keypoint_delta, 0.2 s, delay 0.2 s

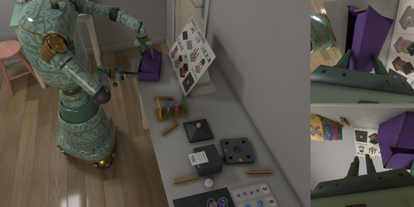R -158 1088 1242, 99 10 -3, -1 34 94, 20. L -95 1084 1419, 15 99 -3, 98 -16 -12, 60. Base. Camera 1986, -3 73 68, 100 4 0

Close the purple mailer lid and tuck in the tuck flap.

R503494458501496513497508507 L493508501504497501514501500 B500500500
